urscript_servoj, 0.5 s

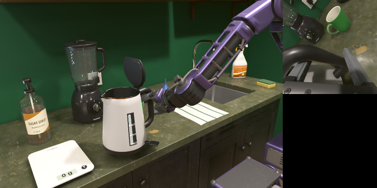R joints -59 29 9 108 -90 55 3, 421 441 136, 88 4 -48, -36 -61 -71, 67. Torso joints 78. Camera -208 887 470, 78 -53 -34, -57 -82 -4
servoj([-1.0375, 0.5083, 0.1497, 1.8921, -1.5642, 0.9644, 0.0589])
rq_move(40)
set_torso([0.078])

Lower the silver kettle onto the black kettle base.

servoj([-0.9817, 0.3700, 0.1440, 1.9368, -1.5185, 0.9222, -0.0114])
rq_move(42)
